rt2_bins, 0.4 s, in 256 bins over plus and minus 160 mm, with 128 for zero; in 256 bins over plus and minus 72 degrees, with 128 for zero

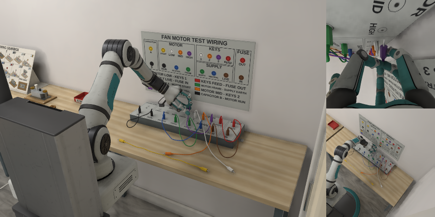R 742 -27 106, 30 -75 -59, 60 -33 73, 0, tips 0 -3 131, 23 -9 149, 6 6 134, -5 5 134, -111 -36 130. Base. Camera -489 -626 814, 75 47 -46, 50 -86 -5

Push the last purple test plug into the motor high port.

0 128 128 128 128 128 128 243 128 128 128 130 128 127 128 128 128 128 128 128 128 128 128 128 128 128
